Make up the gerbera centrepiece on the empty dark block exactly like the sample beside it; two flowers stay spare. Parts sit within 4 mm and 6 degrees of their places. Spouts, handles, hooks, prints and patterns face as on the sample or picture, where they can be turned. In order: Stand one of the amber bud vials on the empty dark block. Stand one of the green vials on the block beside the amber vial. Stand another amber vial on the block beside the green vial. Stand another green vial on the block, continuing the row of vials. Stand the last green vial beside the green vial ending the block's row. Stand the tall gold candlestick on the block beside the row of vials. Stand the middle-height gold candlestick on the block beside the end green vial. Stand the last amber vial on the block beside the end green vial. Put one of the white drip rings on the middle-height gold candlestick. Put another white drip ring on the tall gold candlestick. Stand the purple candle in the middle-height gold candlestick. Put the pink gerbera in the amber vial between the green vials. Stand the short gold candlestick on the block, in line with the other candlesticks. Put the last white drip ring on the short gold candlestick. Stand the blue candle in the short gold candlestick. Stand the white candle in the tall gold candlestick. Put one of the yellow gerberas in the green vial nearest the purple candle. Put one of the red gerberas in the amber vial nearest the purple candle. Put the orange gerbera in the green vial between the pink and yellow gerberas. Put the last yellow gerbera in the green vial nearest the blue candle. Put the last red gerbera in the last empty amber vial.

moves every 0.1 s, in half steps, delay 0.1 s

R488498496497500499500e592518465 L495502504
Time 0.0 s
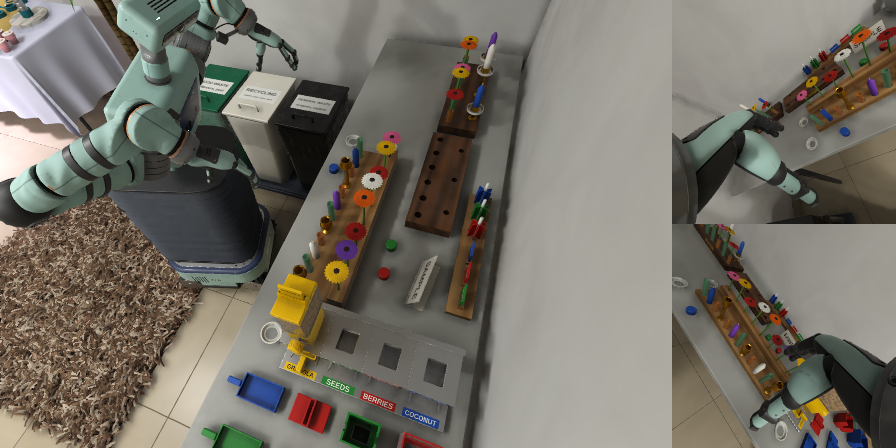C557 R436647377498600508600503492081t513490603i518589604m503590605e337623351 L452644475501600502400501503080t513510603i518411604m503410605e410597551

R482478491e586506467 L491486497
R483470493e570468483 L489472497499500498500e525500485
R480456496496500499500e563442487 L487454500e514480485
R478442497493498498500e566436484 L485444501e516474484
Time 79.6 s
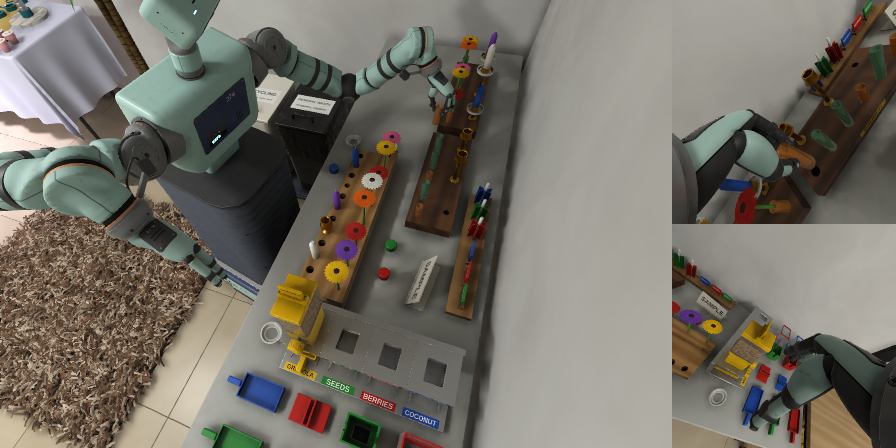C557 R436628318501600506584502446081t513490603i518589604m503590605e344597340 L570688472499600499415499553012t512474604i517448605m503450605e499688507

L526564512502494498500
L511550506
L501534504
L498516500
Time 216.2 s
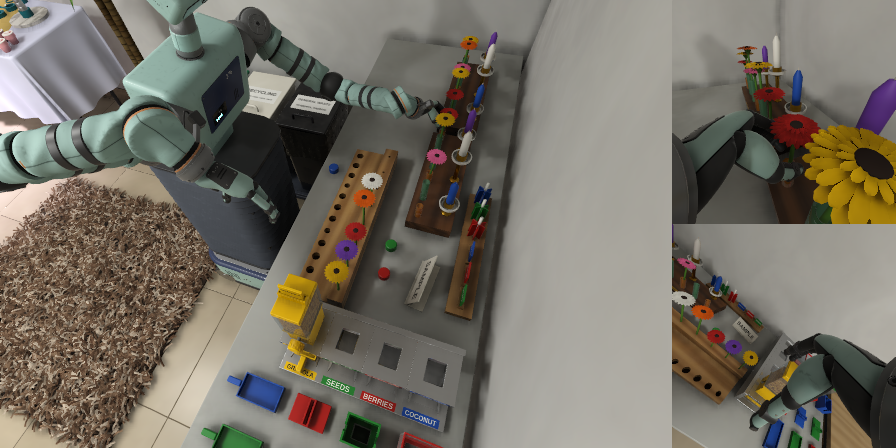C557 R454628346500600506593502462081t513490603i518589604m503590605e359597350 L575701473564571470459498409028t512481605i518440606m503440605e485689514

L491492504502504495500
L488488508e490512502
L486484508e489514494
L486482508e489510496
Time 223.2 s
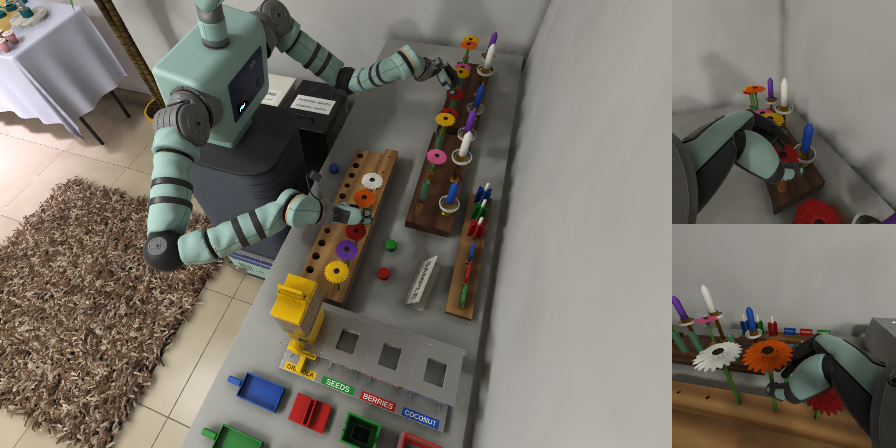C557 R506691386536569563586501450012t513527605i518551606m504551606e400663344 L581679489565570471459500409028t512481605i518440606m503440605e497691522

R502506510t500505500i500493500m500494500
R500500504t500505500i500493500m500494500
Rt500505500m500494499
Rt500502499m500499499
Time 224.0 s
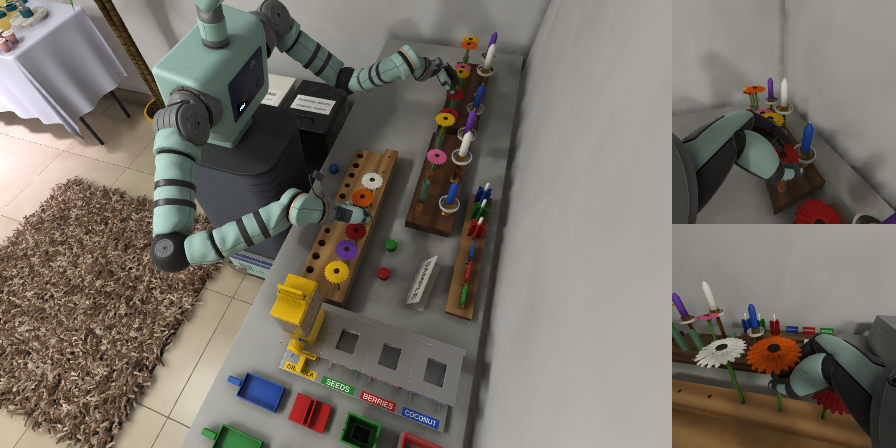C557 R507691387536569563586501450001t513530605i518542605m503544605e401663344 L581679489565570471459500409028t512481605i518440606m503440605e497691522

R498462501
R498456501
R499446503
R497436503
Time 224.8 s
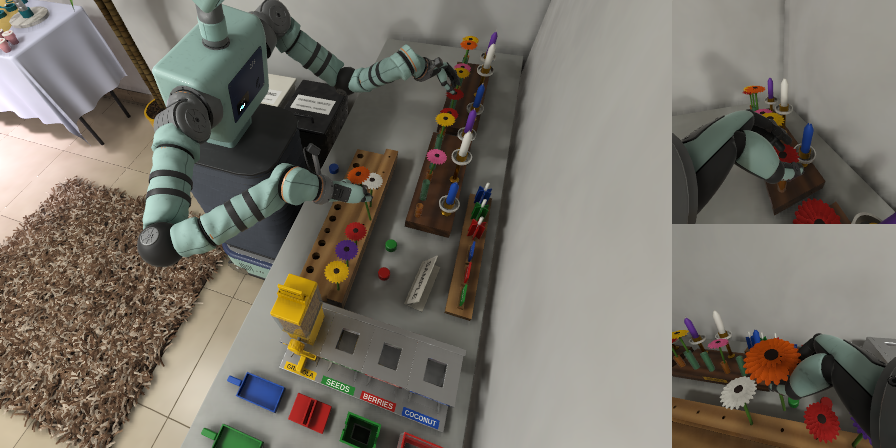C557 R507662387536569563586501450000t512530605i518541605m503544605e404646341 L581679489565570471459500409028t512481605i518440606m503440605e497691522

R522400525498500501500
R534408538m500499500
R549426553t502507498
R560444563498500501500
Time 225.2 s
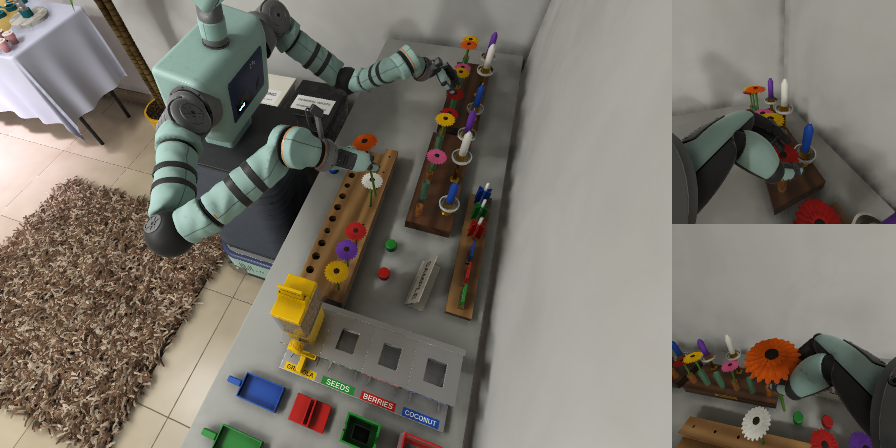C557 R515643395535570562586501450000t513530605i518541605m503544605e419639343 L581679489565570471459500409028t512481605i518440606m503440605e497691522

R568466571m500498499
R572484575497500499500
R571500578497500499500
R570510576
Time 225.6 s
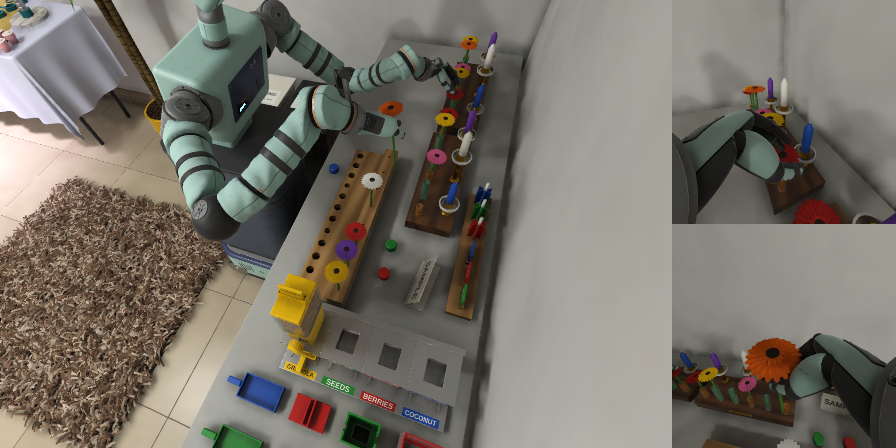C557 R528639408534571561587501450000t513530605i518541605m503544604e442638352 L581679489565570471459500409028t512481605i518440606m503440605e497691522

R571518574497502499500
R571524574
R571528572497500499500
R568532571
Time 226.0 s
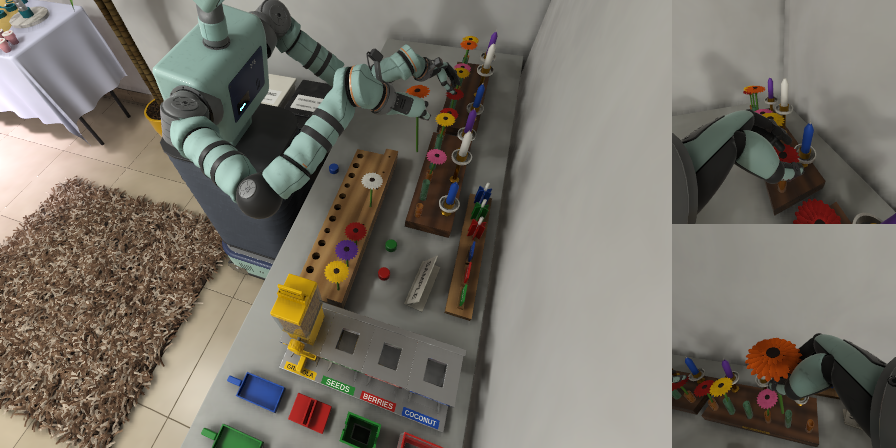C557 R545643424534573560586501450000t513530605i518542605m503544604e459640366 L581679489565570471459500409028t512481605i518440606m503440605e497691522

R565540570
R562546562499502498500
R550552550497502499500
R536554539
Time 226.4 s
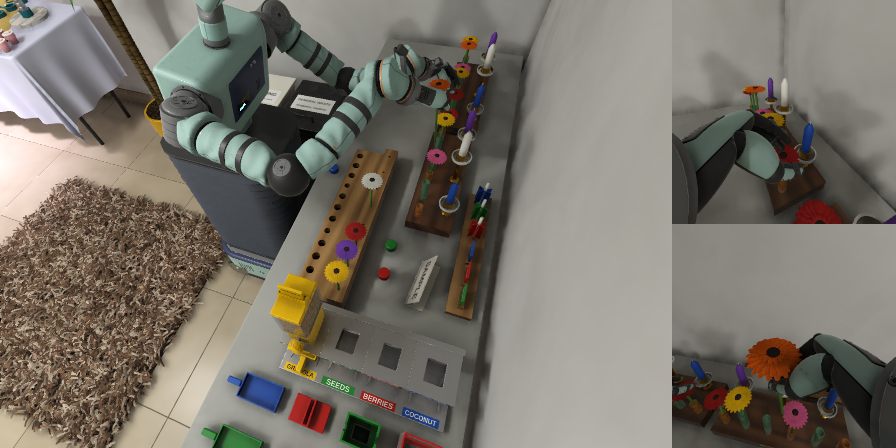C557 R560654440533574558586501450000t513530605i518542605m503544604e469644381 L581679489565570471459500409028t512481605i518440606m503440605e497691522

R520546520
R507534506
R500518500
hold
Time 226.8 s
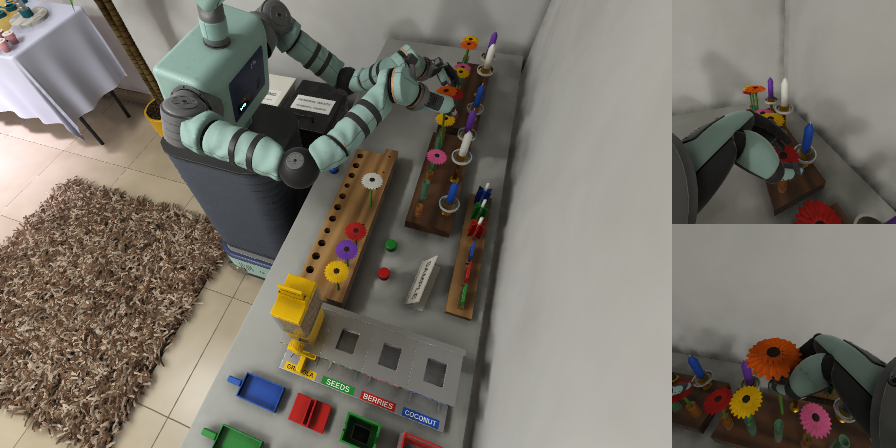C557 R563662443534574558586500449000t513530605i518542605m503544604e470648385 L581679489565570470459500409028t512481605i518440606m503440605e497691522

R496500500
hold
hold
R499496498503500503500
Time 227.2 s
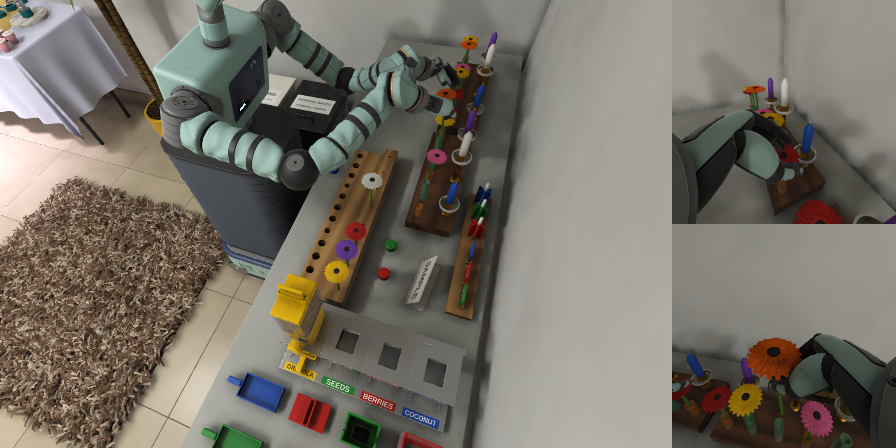C557 R563662443534574558586500449000t513530605i518542605m503544604e470648385 L581679489565570470459500409028t512481605i518440606m503440605e497691522

R499498498505500507500
R499498498507500510500
R501498497508500509500t500506498
R501498497508500508500
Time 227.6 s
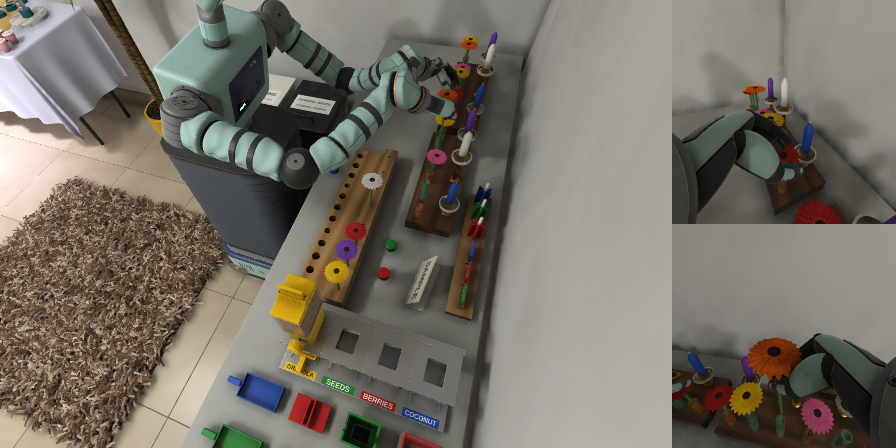C557 R564663443530573561586507449000t513530605i518542605m503544604e471647386 L581679489565570471459500409028t512481605i518440606m503440605e497691522

R499498498505500507500
hold
R497496499501500502500
hold
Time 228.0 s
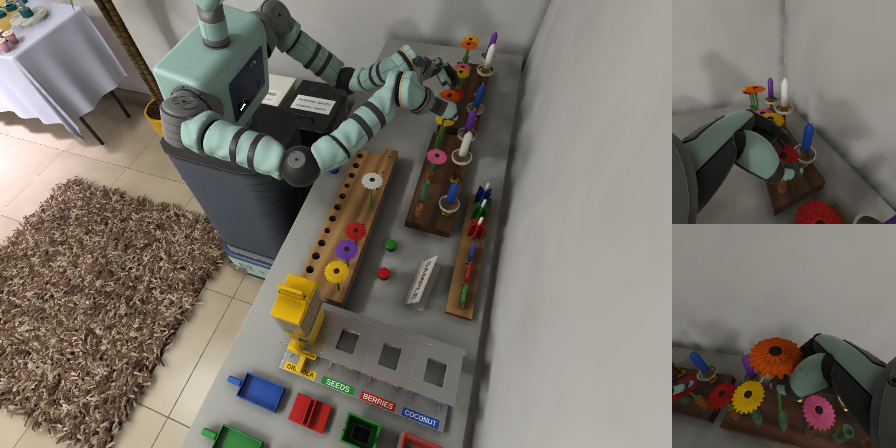C557 R564663442527572564586512450000t513530604i518542605m503544604e471647387 L581679489565570470459500409028t512481605i518440606m503440605e497691522

hold
hold
hold
R496498500
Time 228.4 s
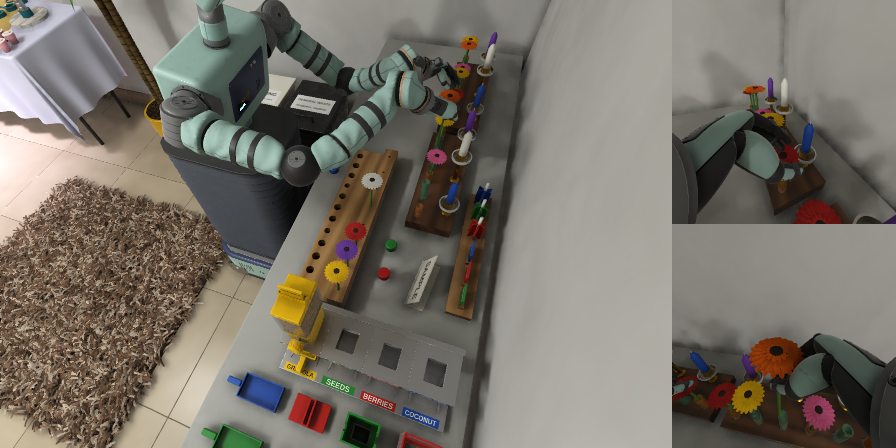C557 R564663442527572564586513450000t513531604i518542606m503544604e471647387 L581679489565570470459500409028t512481605i518440606m503440605e497691522

R495498498
hold
hold
hold
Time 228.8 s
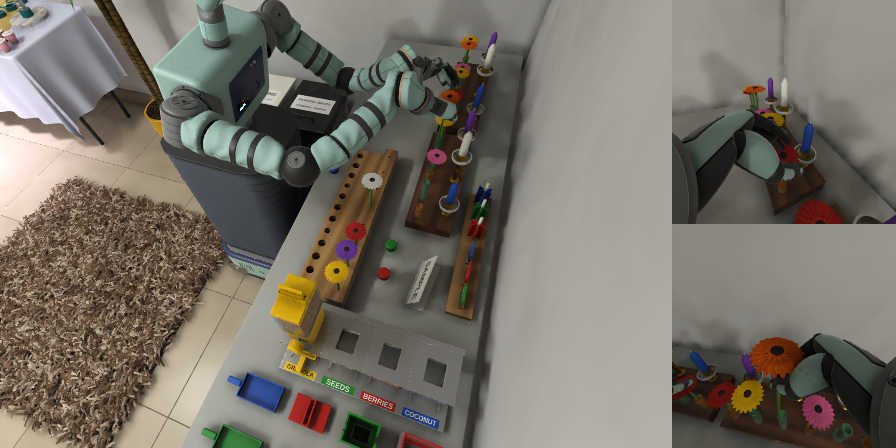C557 R564663442527572564586512450000t513531604i518542606m503544604e471647386 L581679489565570470459500409028t512481605i518440606m503440605e497691522

R498498501497496499500
R499500503492492497500
R497500503492490497500
R496502502493492499500
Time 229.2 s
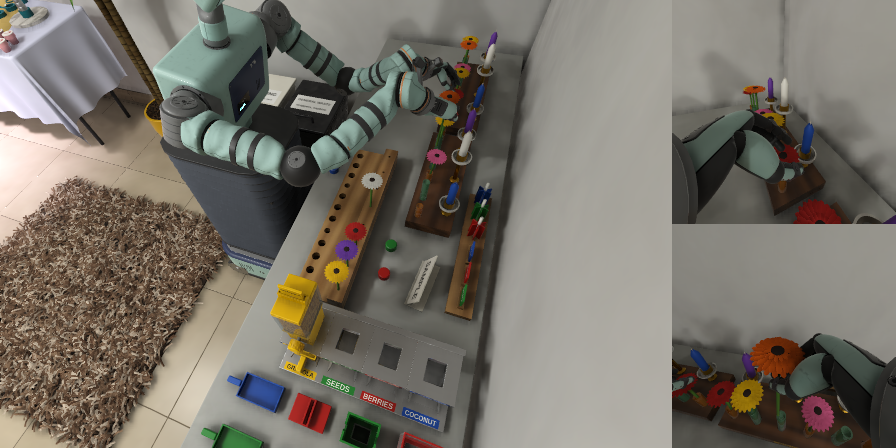C557 R564663443525575562588509454000t513531604i518543606m503544604e471647387 L581679489565570470459500409028t512481605i518440606m503440605e497691522

R498514501496496500500
R498528501
R496542500
R496548500
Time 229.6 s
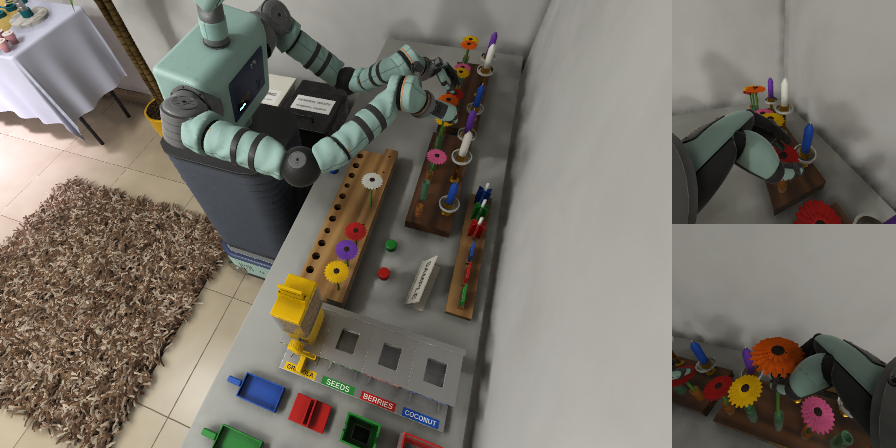C557 R564669443524576561589508455000t513531604i518543606m503544604e470650387 L581679489565570470459500409028t512481605i518440606m503440605e497691522

R497550499
R497550499
R497550499
R498548501
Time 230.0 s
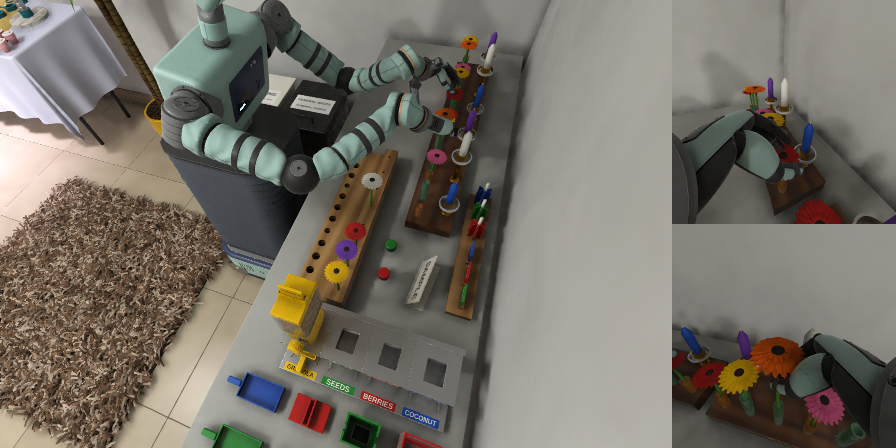C557 R564680442524576561589508455000t513531604i518543606m503544604e469657388 L581679489565570470459500409028t512481605i518440606m503440605e497691522

R496538502
R496528500
R497512499
R497502499
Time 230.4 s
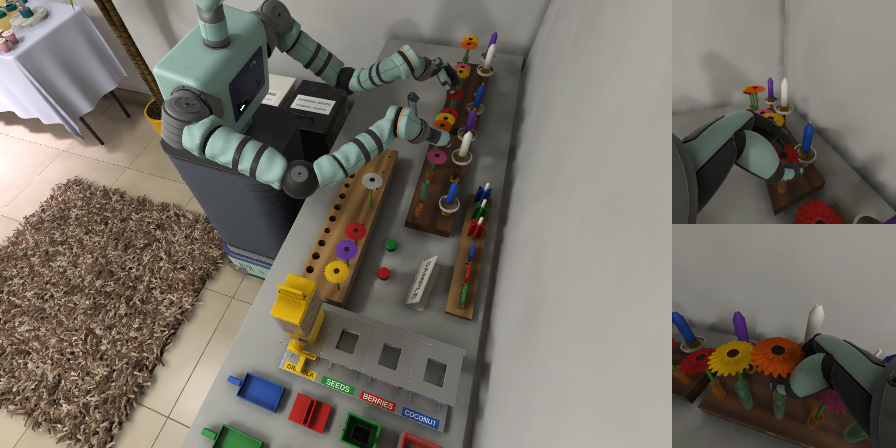C557 R564689443524576561589508455000t513531604i518543606m503544604e468661388 L581679489565570470459500409028t512481605i518440606m503440605e497691522

hold
hold
Rt500504499
R496498502t500501500m500499500
Rt500499500i500501500m500501500
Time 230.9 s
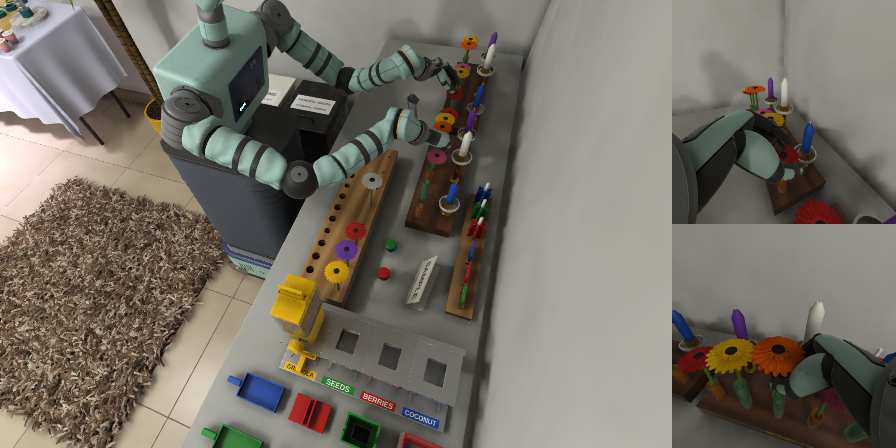C557 R564689443524576561589508455000t513530604i518543606m503543604e468661388 L581679489565570470459500409028t512481605i518440606m503440605e497691522

Rt500499500m500502500
Rt500498500i500503501m500503500
Rt500498500i500504501m500503500
Rt500495499i500510500m500506500
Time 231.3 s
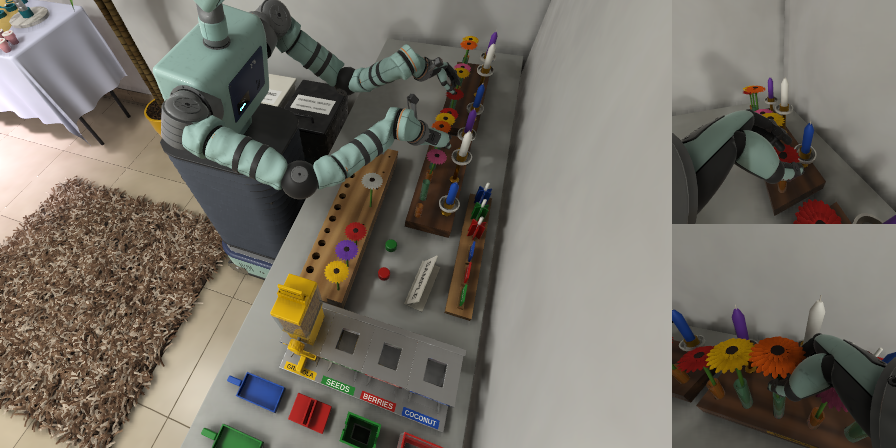C557 R564689443524576561589508455004t513528605i518544606m503546604e468661388 L581679489565570470459500409028t512481605i518440606m503440605e497691522

R496494500t500489500i500517501m500512501
R492484492i500515499m500512501
R490474482t500494500m500509501
R490470476t500499500
